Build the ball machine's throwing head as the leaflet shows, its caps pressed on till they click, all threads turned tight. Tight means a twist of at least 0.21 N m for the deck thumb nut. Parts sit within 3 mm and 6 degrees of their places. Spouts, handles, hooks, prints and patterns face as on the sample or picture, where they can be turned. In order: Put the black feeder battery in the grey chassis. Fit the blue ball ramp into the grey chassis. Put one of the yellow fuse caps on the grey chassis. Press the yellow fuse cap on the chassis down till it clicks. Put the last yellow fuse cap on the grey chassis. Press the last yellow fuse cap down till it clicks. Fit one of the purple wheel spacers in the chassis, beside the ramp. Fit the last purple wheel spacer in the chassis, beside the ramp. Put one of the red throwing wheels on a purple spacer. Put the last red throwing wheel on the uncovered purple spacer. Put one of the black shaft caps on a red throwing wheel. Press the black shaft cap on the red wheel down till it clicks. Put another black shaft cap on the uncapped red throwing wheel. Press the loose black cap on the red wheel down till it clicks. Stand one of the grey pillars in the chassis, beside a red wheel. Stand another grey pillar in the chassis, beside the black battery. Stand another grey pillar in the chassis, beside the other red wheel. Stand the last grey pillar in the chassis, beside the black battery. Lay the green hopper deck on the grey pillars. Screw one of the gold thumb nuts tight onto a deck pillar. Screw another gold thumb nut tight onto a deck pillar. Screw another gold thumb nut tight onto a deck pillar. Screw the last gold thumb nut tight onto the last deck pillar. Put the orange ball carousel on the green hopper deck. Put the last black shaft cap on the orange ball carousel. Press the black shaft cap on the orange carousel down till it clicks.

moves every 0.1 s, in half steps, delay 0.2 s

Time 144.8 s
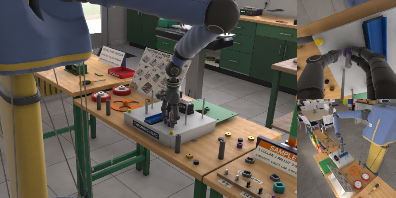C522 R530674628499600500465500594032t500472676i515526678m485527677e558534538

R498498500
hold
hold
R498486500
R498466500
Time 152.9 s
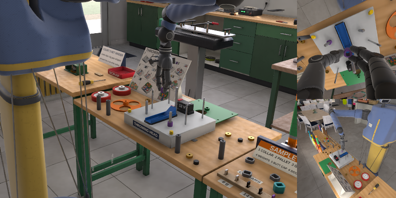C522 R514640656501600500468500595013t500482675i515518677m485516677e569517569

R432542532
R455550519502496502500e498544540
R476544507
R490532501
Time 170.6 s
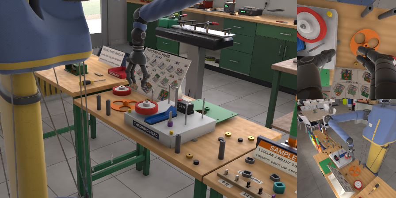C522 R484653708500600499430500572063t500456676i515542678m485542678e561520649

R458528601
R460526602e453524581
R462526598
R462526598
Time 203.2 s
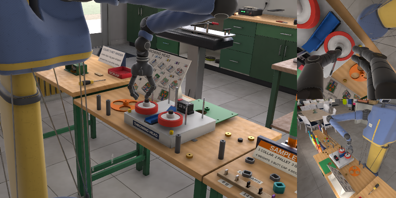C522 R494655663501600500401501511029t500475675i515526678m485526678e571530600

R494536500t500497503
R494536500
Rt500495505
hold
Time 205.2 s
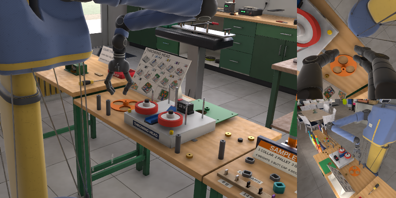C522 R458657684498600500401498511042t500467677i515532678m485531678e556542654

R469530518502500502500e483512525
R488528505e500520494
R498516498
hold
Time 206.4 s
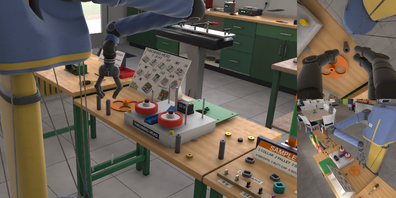C522 R448665689495600501401495511042t500467677i515532678m485531678e551545664

hold
R496502500t500504500i500495500m500496500
R500514500t500512500i500488500m500488500
R500532500500500498500t500512500i500488500m500488500
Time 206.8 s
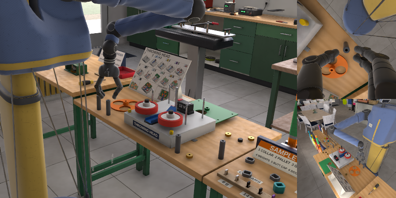C522 R448665689496600501401495511041t500467677i515531678m485531678e550545664

R500540500t500512500i500488500m500488500
R498538500500500496500t500507498i500494498m500494498
R498524500t500502500i500497500m500497500
R496510500t500504499i500496499m500496499
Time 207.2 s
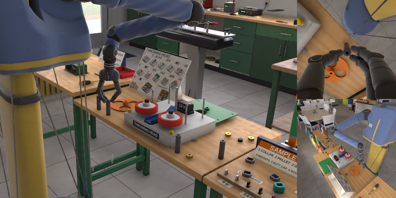C522 R448673689497600500401497511014t500481676i515518678m485518678e549551663

R496502500500500498500t500510497i500492498m500492498
R496500500500500496500t500516493i500487495m500488495
R496500500i500489496
R496500500500500496500t500513494m500490496
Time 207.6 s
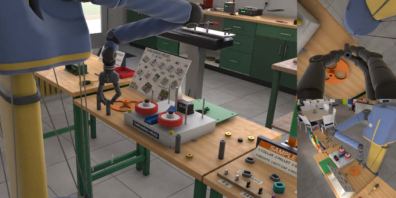C522 R448674689499600500401499511010t500483676i515516678m485516677e548552665

Rt500511496i500491497m500491497
hold
Rm500492497
Rt500511496
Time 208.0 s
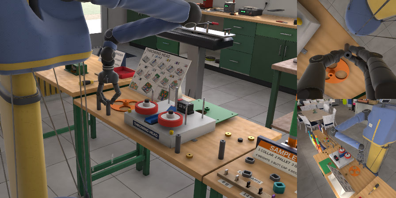C522 R448674689500600500401500511010t500483676i515516677m485516677e547552666

R498496500t500510496i500492497m500493498
R498478500
R500456500
R512428499i500493498e522436495
R530412496t500509497e533414480
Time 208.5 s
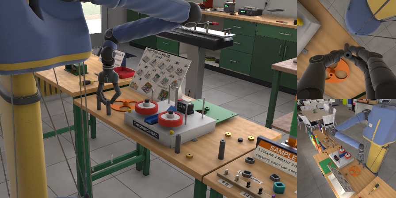C522 R448672689500600500401500511010t500483676i515516678m485516678e547549667

R552408493
R568412492498500502500t500508497m500493498
R580422489m500494498
R585432487t500507497i500494498
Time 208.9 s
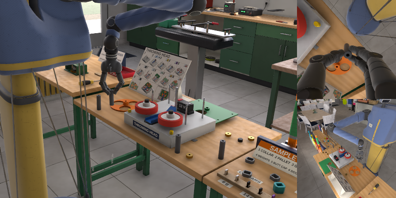C522 R457654688500600500401500511010t500483676i515516678m485516678e556530659

R590438489m500495498
R592442489500500500500t500506498i500495498e543434379
R593444489500500502500e535434374
R593444487
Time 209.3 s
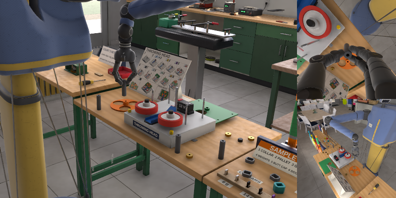C522 R475640685499600500401499511011t500483676i515516678m485516678e566516636

R595448486
R593450489
R586466489498500500500
R570482490
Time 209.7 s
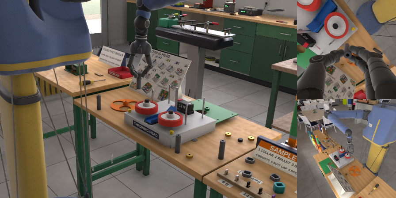C522 R495629683498600500401498511011t500483676i515516678m485516678e570504611

R544502495
R516516497
R500516500e502512494
Re502502494
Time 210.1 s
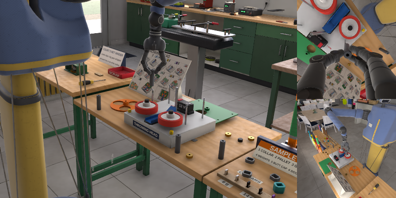C522 R508627681497600500401497511011t500483676i515516678m485516678e571504601

hold
hold
R498498500
R500500500502500500500
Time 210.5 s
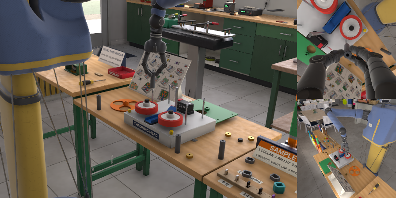C522 R508629681497600499401497511011t500483676i515516678m485516678e571504601

R500502500502500498500
R498506498502500498500
R496506500
R496506500
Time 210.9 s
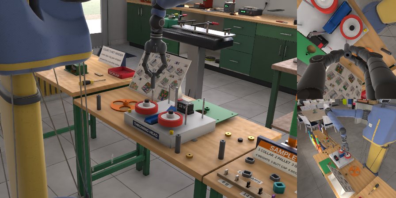C522 R509630680498600500401498511011t500483676i515516678m485516678e571505601

R496506500
R496508500
R498506500
R498502500
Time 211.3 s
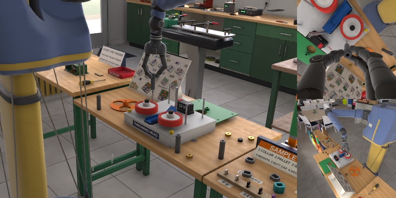C522 R509632680498600501401498511011t500483676i515516678m485516678e571506601

hold
hold
R496516500
R496538500
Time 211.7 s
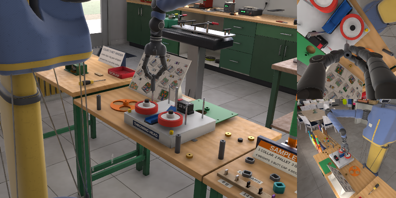C522 R509633680498600501401498511011t500483676i515516678m485516678e571507601

R498552500e502536500
R498556500
R498556500
R496558498
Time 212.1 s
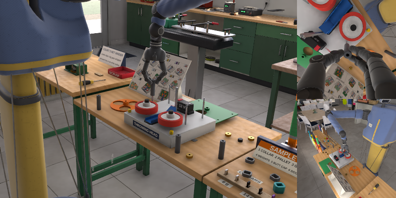C522 R509643680498600501401498511011t500482676i515516678m485516678e571514603

R498556500
R496554498e498538500
R498544500
R498530500
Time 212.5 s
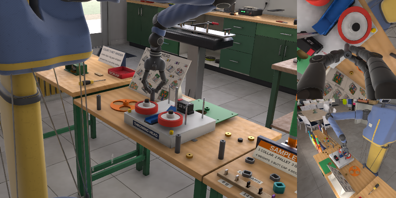C522 R509655680498600501401498511011t500483676i515516678m485516678e571523604

R498516500
R498504500
hold
hold
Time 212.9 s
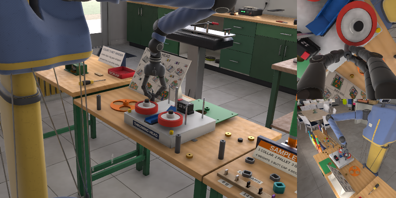C522 R509659680498600501401498511011t500483676i515516678m485516678e571526604

Rt500505498i500496499m500496499
R496498500t500502500i500499500m500499500
Rt500499500i500501500m500501500
R496494500t500498500i500502500m500502500
R496478500t500497500i500503500m500503500
R496458502t500496500i500504500m500505500
R490430505t500488500i500512500m500512500
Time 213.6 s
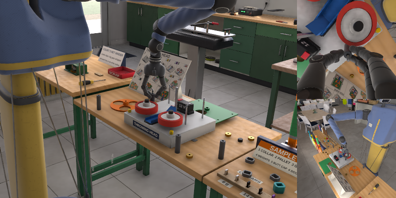C522 R509658680498600501401498511016t500480676i515518678m485519678e571525604

R478410507t500488500i500512500m500512500
R457410515
R435426522e493448558
R414460531i500502500e489470589
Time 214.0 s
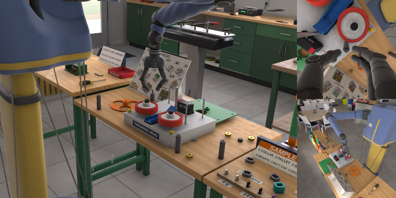C522 R506644681498600501401498511037t500469677i515529678m485529678e571515606

R402490536
R398516534498500500500
R398532532
R402536532e464546610
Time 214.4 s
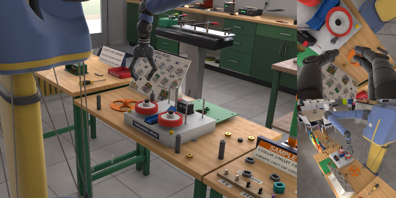C522 R486639688499600501401499511042t500467677i515531678m485531678e567514629

R402538530500500500500
R402536532
R402534534
R402540532500500498500
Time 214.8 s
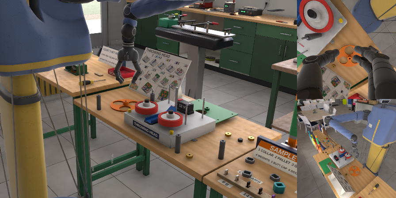C522 R466647695499600500401499511042t500467677i515531678m485531678e559524654

R402540532
R404540532e433548590
R408540529e431538584
R419538525e433506582
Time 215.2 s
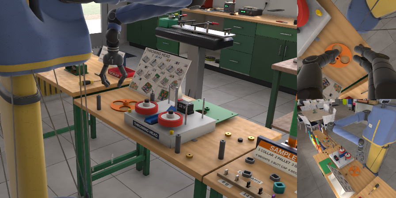C522 R449654701500600500401500511042t500467677i515531678m485531678e544535676

R437536520e440500568
R463528512e464504536
R484524505500500500500e492522504
R498514500e504514494
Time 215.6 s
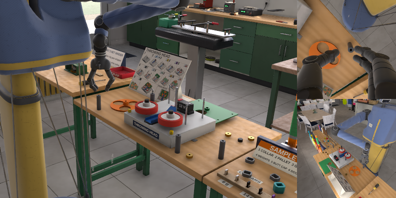C522 R433663706500600500401500511042t500467677i515531678m485532678e532536691

hold
hold
hold
R494514504t500504500i500496500m500496500
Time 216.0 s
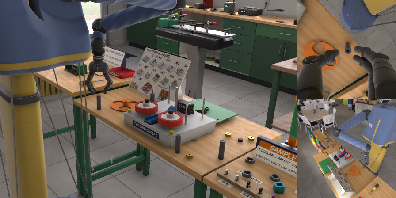C522 R433665706500600500401500511042t500467677i515531678m485532678e531538691

R492532506t500512500i500488500m500488500
R494540504t500512500i500488500
R498536502t500511500i500488500m500488500
R498524500t500507497i500494498m500494498
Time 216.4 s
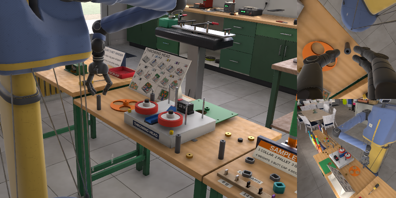C522 R433671707500600500401500511024t500477677i515523678m485523678e530543691

R498510500t500503500i500497500m500497500
R498502500t500505499i500496499m500496499
Rt500511496i500491497m500491497
Rt500519491i500485494m500485494
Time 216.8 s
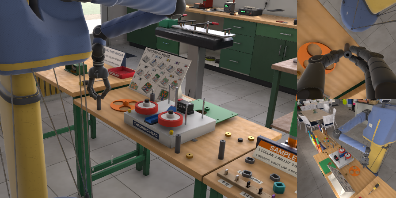C522 R433674707500600500401500511014t500482676i515518678m485518678e530546691

Rt500517493m500487495
Rt500515494i500487496m500488496
Rt500514494i500488496m500489496
Rt500513494i500489496
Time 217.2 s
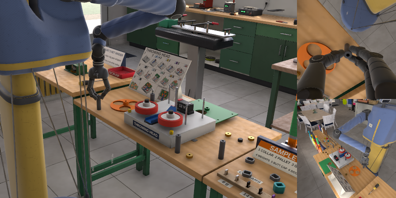C522 R433674707500600500401500511010t500484675i515516677m485516677e530546690

Rt500512495m500490496
R498496500t500511496i500490497m500491497
R504482500i500491497
R516466499m500492497
R544454499t500510496
R568450496t500509496i500492497m500493497e561438446
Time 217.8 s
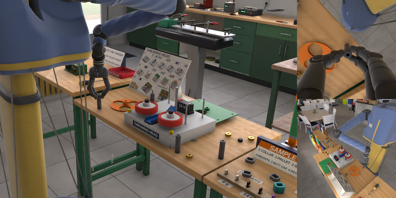C522 R435670707500600500401500511010t500484676i515516678m485516677e532543690

R586448495
R592448495500500502500t500508497m500493498
R594450495
R594450497t500509497
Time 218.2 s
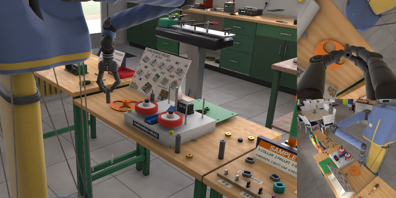C522 R451661706500600500401500511010t500483676i515516678m485516677e545530676

R594452497
R594452497e551440411
R594452497500500500500e545440409
R594450495t500507497i500494498m500494498e543444403
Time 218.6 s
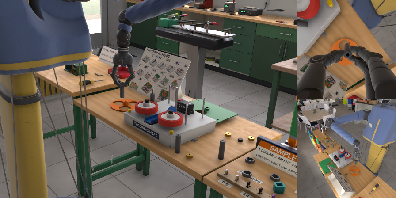C522 R472651705499600500401499511010t500483676i515516678m485516678e557518658

R594450495m500495498e535450408
R594452497e529452412
R594452497500500500500t500506498e525458410
R594450497e521456413
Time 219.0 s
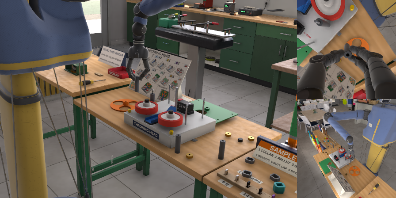C522 R494640704499600501401498511011t500483676i515516678m485516678e564507639

R594452495e517458417
R594452495e512462425
R594456495498500500500e512468425
R592462497e508476435
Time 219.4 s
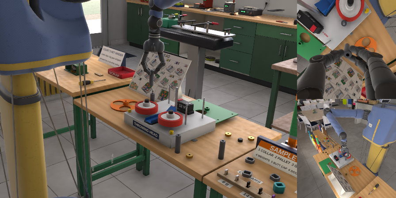C522 R512631702498600501401498511011t500483676i515516678m485516678e568498622

R582476497500500500500e505484448
R568490496
R540506498
R514516501
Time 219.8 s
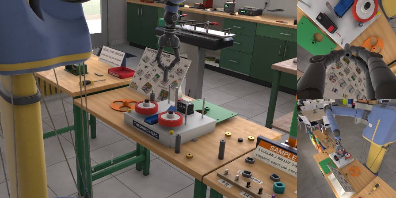C522 R531626701497600501401497511011t500483676i515516678m485516678e569494611

R498514500
R496504500
hold
hold
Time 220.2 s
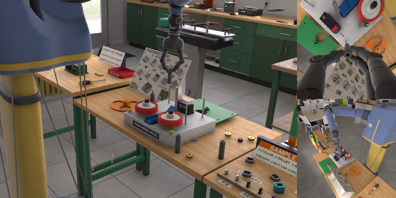C522 R532629701497600500401497511011t500483676i515516678m485516678e569495610

R498498500500502498500
R498502500498502496500
R498504500498500496500
R496506500
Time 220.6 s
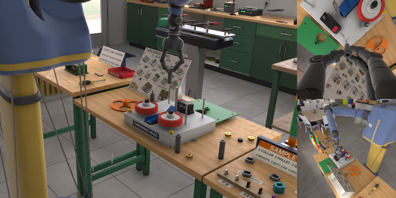C522 R532630701499600500401499512011t500483676i515516678m485516678e569495611

R496506498
R498506498
R498506500
R498506500
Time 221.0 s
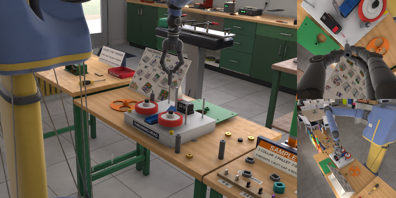C522 R532631701499600500401499511011t500483676i515516678m485516678e569496612

R496506500
hold
hold
hold
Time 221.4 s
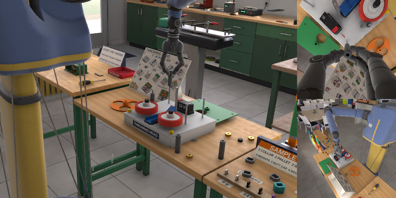C522 R532633701499600500401499511011t500483676i515516678m485516678e569498612

R496516500
R498536500
R498552500e503534510
R498554502e503536510
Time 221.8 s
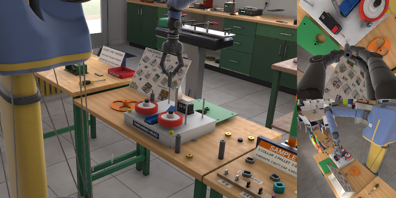C522 R532638701499600499401499511011t500483676i515516678m485516678e569500613

R496556500e501540514
R496556498
R496556498
R498554500
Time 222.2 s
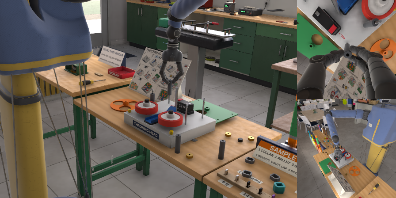C522 R532651701499600499401499511011t500483676i515516678m485516678e570508616

R498544500
R496530500
R496514500
hold
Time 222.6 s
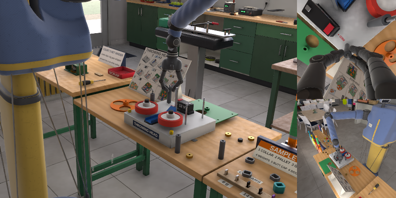C522 R532659701499600499401499511011t500483676i515516678m485516678e570515617

hold
R498498500t500505498i500496499m500497499
R498496502t500502500i500499500m500499500
Rt500499500i500501500m500501500
R496494500t500498500i500502500m500502500
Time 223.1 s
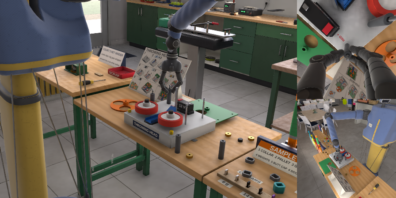C522 R532659701499600500401499511011t500483676i515516678m485516678e570515617

R496476500t500497500i500503500m500503500e500482498
R498454500t500496500i500504500m500504500
R498424498t500488500i500512500m500512500
R496404494t500488500i500512500m500512500
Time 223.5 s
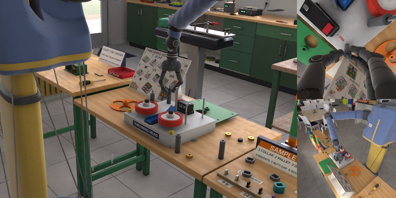C522 R532655701500600500401500511018t500479677i515520678m485519678e570512617

R498390492e498430470
R497390484498498500500e498426462
R498392472498496500500e495430454
R499400456498496500500e496440436
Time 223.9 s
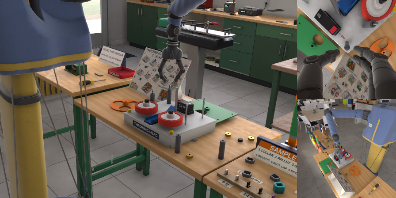C522 R532637700500600500401500511040t500468677i515531678m485530678e569498610

R502422432500494500500e497456412
R501456410500492500500e496478402
R502494398498492500500e500502394
R504524396498492500500e498522402
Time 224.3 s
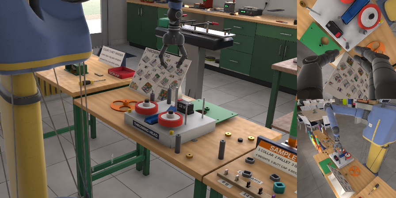C522 R533619688500600500400500507042t500467677i515531678m485531678e568488594

R504542400498492500500e498534402
R502546402498492500500e496538398
R500546402500492500500e488540399
R500548400500492500500e484540393
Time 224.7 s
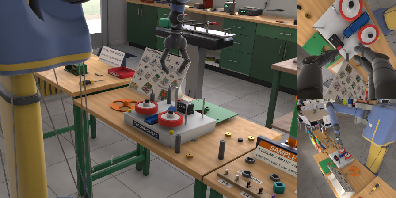C522 R534626664500600500400500500042t500467677i515531678m485531678e568493573

R500546400500492500500e477558387
R502544400498492498500e473570377
R502546400498492498500e465566378
R504546402500492500500e457546384
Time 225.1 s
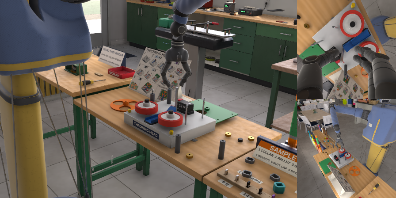C522 R535635646500600500400500495042t500467677i515531678m485531678e563504550

R504546400500492500500e452534389
R502546402500492498500
R500546402500490498500
R502546400500490498500
